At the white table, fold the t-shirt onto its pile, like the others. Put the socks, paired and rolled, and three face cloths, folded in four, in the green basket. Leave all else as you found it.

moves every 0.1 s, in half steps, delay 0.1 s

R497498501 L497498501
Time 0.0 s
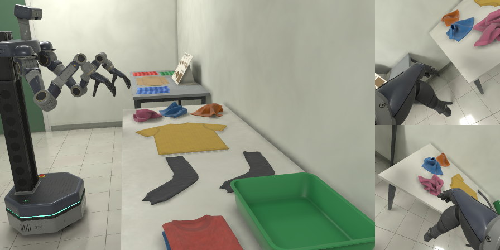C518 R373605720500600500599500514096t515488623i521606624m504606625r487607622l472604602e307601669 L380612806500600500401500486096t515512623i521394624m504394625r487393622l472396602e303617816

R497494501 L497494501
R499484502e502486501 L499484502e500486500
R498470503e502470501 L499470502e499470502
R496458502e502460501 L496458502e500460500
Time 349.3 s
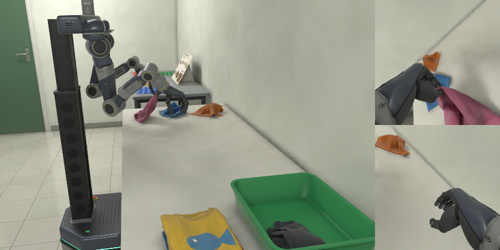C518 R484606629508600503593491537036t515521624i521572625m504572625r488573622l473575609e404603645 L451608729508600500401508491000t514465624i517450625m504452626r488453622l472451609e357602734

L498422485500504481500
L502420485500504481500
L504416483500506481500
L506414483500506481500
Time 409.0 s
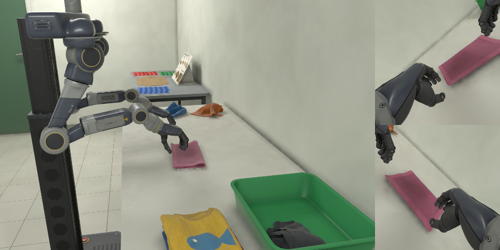C518 R485627560518598512587479545035t515522624i521572625m504572625r487573622l472575609e385597508 L471628616520598495402520499031t515477625i521430625m504430625r487430621l473427609e358595617

R511490542493472503500 L500484540502512504500
R513492544494470501500 L501486543501512506500
R511494545494470501500 L503488547503512507500
R512496548493470503500 L503488547504514505500
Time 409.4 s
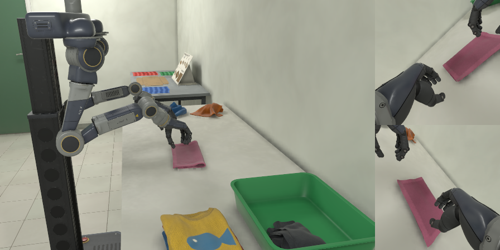C518 R488625569513599511576483563035t515522624i521572625m504572625r487573622l472575609e395602515 L471625625517598495402517509031t515477625i521430625m504430625r487430621l473427609e364598620

R512498548493470503500 L505490548502514504500
R512500548493468503500 L505492548501512506500
R510502547493468503500 L505494548503512507500
R510504547493470503500 L507496549504514505500
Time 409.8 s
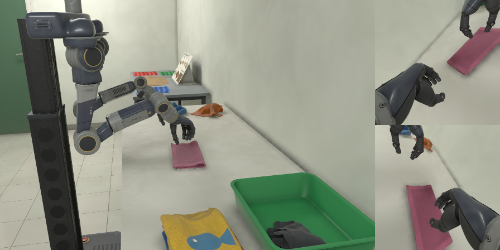C518 R490625578509599509561488578035t515522624i521572625m504572625r487573622l472575609e407604526 L473623635513599495403514518031t515477625i521430625m504430625r487430621l473427609e373602622

R509508549496470502500 L508496548504514505500
R509508546496470502500 L508498548504512505500
R507510545493470503500 L509498546502512504500
R508512543493470503500 L510498544501512506500
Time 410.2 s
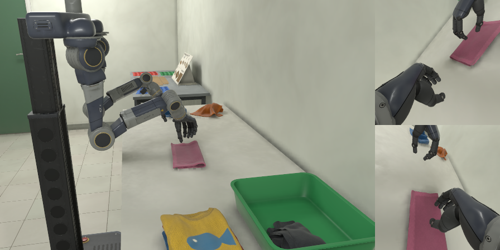C518 R493627590505600506538493592035t515522624i521572625m504572625r487573622l472575609e417604536 L475623647508600497405509530031t515477625i521430625m504430625r487430621l473427609e385604626

R508512540494472501500 L509500541501512506500
R506514539494474501500 L510500540504512505500
R504516535494474501500 L511500535504512505500
R504516531496476502500 L510502533502510504500
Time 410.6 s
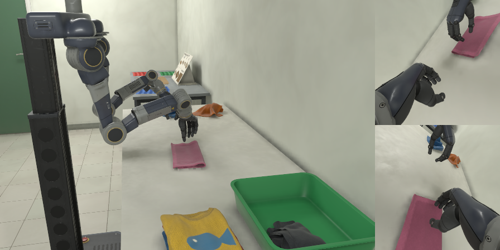C518 R495630600502600501517499599035t515522624i521572625m504572625r487573622l472575609e426601544 L477623657504600498408504539031t515477625i521430625m504430625r487430621l473427609e395604632

R503516528497478501500 L511502531502508504500
R503516525497480501500 L511502528503508502500
R500516522497482501500 L508502524502508501500
R498512518497486501500 L506500520501506503500
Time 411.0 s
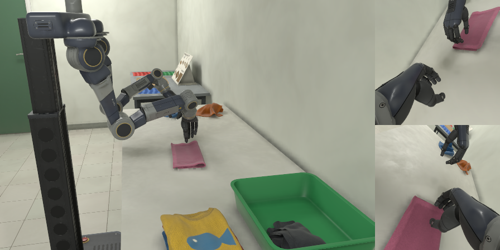C518 R496634607501600498499502600035t515522624i521572625m504572625r487573622l472575609e432598549 L480623664501600500411501546031t515477625i521430625m504430625r487430621l473427609e403604637

R499506509497492501500 L502498511
hold
hold
hold
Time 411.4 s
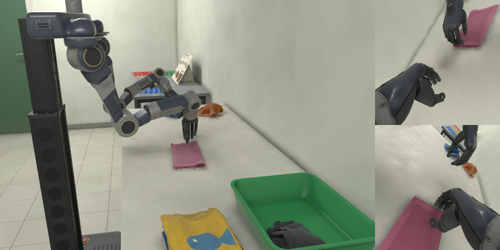C518 R496636609500600496492504600035t515522624i521572625m504572625r487573622l472575609e435597551 L481624667500600500412500548031t515477625i521430625m504430625r487430621l473427609e406603639

hold
R498500499
L499500497
hold
L499500497
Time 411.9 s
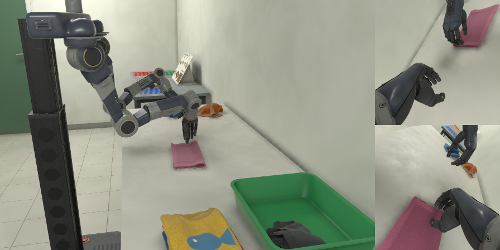C518 R496636609500600496492504600035t515522624i521572625m504572625r487573622l472575609e435597550 L481624667500600500412500548031t515477625i521430625m504430625r487430621l473427609e406603639

hold
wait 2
R498508499503500499500
R498520499506500499500
R498524496507500500500
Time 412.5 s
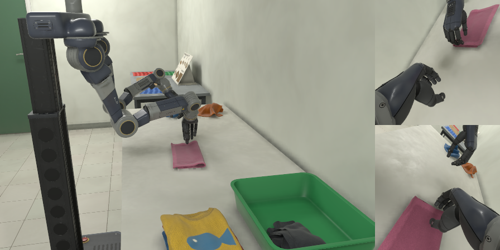C518 R496637609500600497492503600035t515522624i521572625m504572625r487573622l472575609e435597550 L481624667500600500412500548031t515477625i521430625m504430625r487430621l473427609e406603639

R498522496
hold
R498502499502500501500
Re497498508
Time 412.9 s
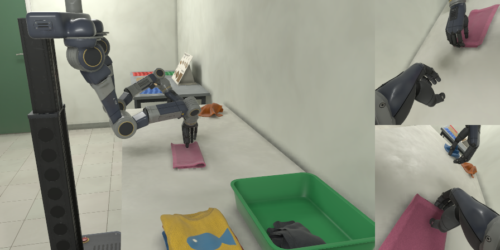C518 R496641609500600500492500600035t515522624i521572625m504572625r487573622l472575609e434598549 L481624667500600500412500548031t515477625i521430625m504430625r487430621l473427609e406603639

R498500499
hold
hold
R498502499
R498504499
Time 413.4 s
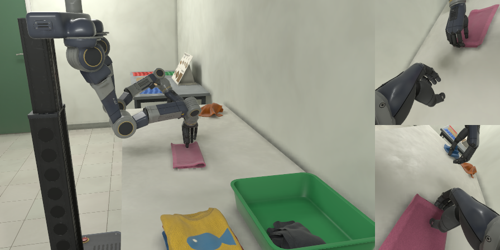C518 R496641609500600500492500600035t515521624i521572625m504572625r487573622l472575609e433598550 L481624667500600500412500548031t515477625i521430625m504430625r487430621l473427609e406603639

R498506499
R498506499
hold
R498506496
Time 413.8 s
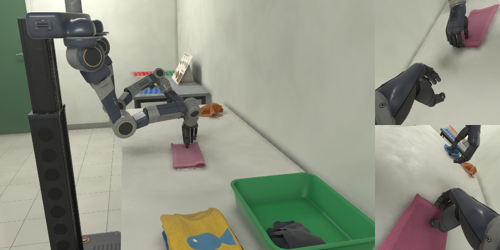C518 R496642609500600500492500600036t515521624i521572625m504572625r487573622l472575609e433598550 L481624667500600500412500548031t515477625i521430625m504430625r487430621l473427609e406603639

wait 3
Rt500506500i500496500m500495500r500495500l500495500
hold
R498504496i500496500m500495500r500494500l500495500
R499504494t500506500i500496500m500495500r500494500l500495500
R497506493i500496500m500495500r500494500l500495500
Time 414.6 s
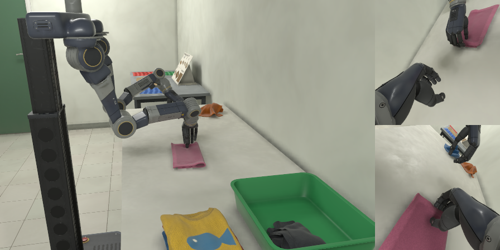C518 R496642609500600500492500600029t515524625i521568625m504568625r487568622l472570609e433598550 L481624667500600500412500548031t515477625i521430625m504430625r487430621l473427609e406603639

Rt500505500i500496500m500495500r500494500l500495500
R498506496t500506499i500496500m500495500r500494500l500495500
R499506494t500506499i500496500m500496500r500494500l500495500
Rt500506499i500496500m500495500r500494500l500495500
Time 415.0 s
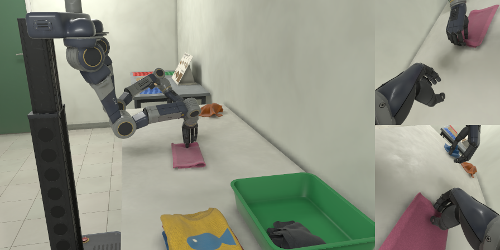C518 R496642609500600500492500600020t515528625i521564625m504562625r487561622l472564609e433598550 L481624667500600500412500548031t515477625i521430625m504430625r487430621l473427609e406603639

R498504496t500505500i500495500m500496500r500494500l500494500
R498504496i500495500m500495500r500494500l500494500
R498506496t500505500i500495500m500495500r500494499l501494500
Rt500501500i500494500m500495500r500494499l501494500
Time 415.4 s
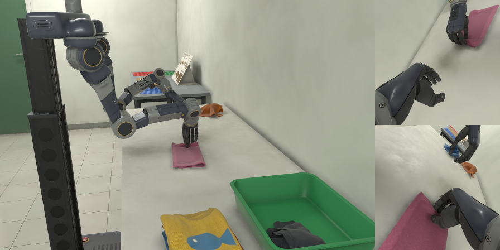C518 R496642608500600500492500600011t515532625i521559626m504556625r487553622l472556609e433598549 L481624667500600500412500548031t515477625i521430625m504430625r487430621l473427609e406603639

Ri500493499m500494499l500494500
Ri500492499m500493499
Ri500492498m500493499
Ri500492498m500498499
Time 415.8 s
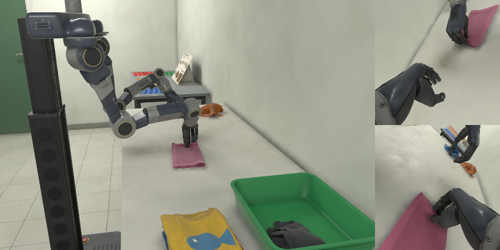C518 R496642608500600501492499600009t515531625i521555626m504553626r487547622l472550610e433598550 L481624667500600500412500548031t515477625i521430625m504430625r487430621l473427609e406603639

Rt501515496i499492497m501496497
Rt502525492i498488495m501493496
Rt503532488i498484493m501491495
R499496497
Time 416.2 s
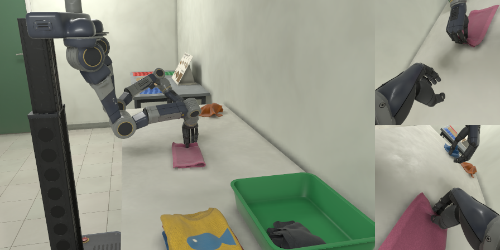C518 R496642608500600501492499600007t515530625i521552626m504552626r487547621l472549609e433598549 L481624667500600500412500548031t515477625i521430625m504430625r487430621l473427609e406603639

R499486494
R498476489
R496466488500502500500m500490495
R497460486
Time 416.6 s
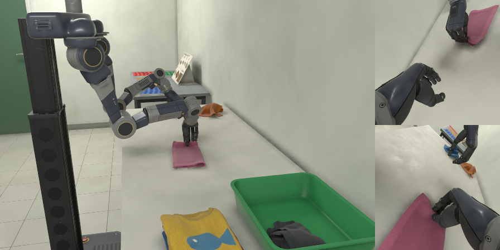C518 R496639607500600500492500600003t514535624i521553626m505553626r487547621l472549609e433598549 L481624667500600500412500548031t515477625i521430625m504430625r487430621l473427609e406603639

R501458477507500500500
R503458466513500501500
R501458461518500502500
R501458458519500503500
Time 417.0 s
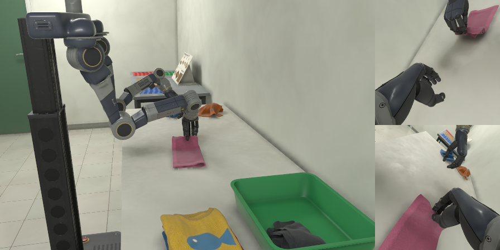C518 R496630603500600505493495600003t514535624i521553626m504552626r487547621l472549609e433598548 L481624667500600500412500548031t515477625i521430625m504430625r487430621l473427609e406603639

R502468449519500503500
R503478440521500501500
R503482436522500502500m501489495
R503484440521500501500i498482493
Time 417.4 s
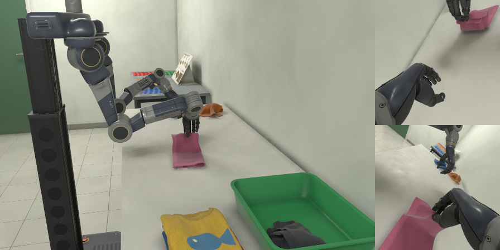C518 R497624594499598519493481598003t514535624i521553626m504553626r487547621l472549609e431600544 L481624667500600500412500548031t515477625i521430625m504430625r487430621l473427609e406603639

R500492462513500501500
hold
Rt504527489m502488494
R499498502
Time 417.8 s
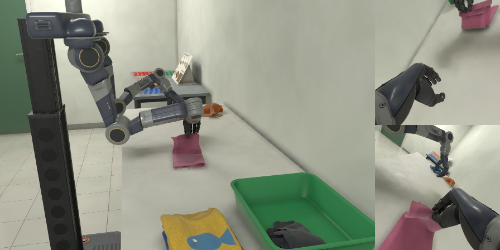C518 R497621584498595531493469595002t514535624i521552626m503553627r487547622l472549609e431601541 L481624667500600500412500548031t515477625i521430625m504430625r487430621l473427609e406603639

hold
hold
R502506468509498501500i498483493
R504514438516498501500
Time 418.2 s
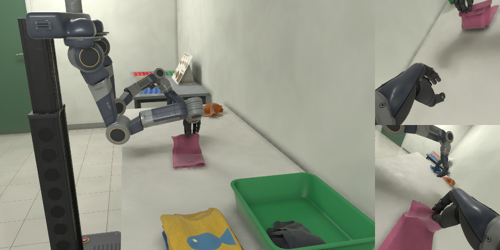C518 R497621584498595531493469595002t515535624i522552626m505553627r487547622l472549609e431600541 L481624667500600500412500548031t515477625i521430625m504430625r487430621l473427609e406603639

R504516427519500503500
R502518430519500503500
R503524440516500501500
R502530452513500501500
